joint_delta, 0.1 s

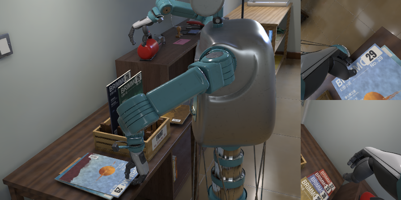R joints 79 89 -52 128 73 -71 41, 441 -378 392, 17 0 -99, 99 0 17, 30, tips 15 24 125, 21 69 126, 4 69 126. L joints 85 47 -124 114 63 -56 -120, 378 235 27, 57 -18 -80, 77 -24 60, 9, tips 15 -38 123, 21 -63 125, 4 -60 126. Torso joints 348. Base. Camera 61 1285 842, 18 -89 -41, -98 -17 -6

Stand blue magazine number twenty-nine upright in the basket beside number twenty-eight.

R500500500500500500500501t500500500i500500500m500500500 L500497499496508498495491t502486495i500512496m500508497 B500500500
